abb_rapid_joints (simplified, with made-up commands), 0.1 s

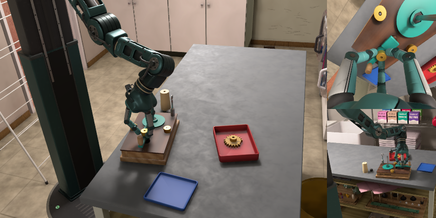R joints 1 38 46 -29 -112 -48, 520 -56 93, -1 0 -100, 73 68 0, 24, tips 0 -20 152, 17 10 153, -18 11 152. Torso joints 821. Base. Camera 1246 -664 747, -61 59 -52, 73 68 -7
MoveAbsJ [0.9,37.7,46.1,-28.9,-112.4,-48.3], v10, fine, tool0;
g_MoveTo 23.9;
Set_thumb [0.0,-20.2,151.9];
Set_index [16.9,9.7,152.6];
Set_middle [-18.3,10.6,152.2];
Set_torso [821.1];
Set_base [0.0,0.0,0.0];

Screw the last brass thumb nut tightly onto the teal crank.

MoveAbsJ [-0.9,31.6,57.6,-36.5,-106.1,-68.1], v500, fine, tool0;
g_MoveTo 26.5;
Set_thumb [0.0,-22.7,151.4];
Set_index [18.2,10.7,151.6];
Set_middle [-19.2,11.5,151.1];
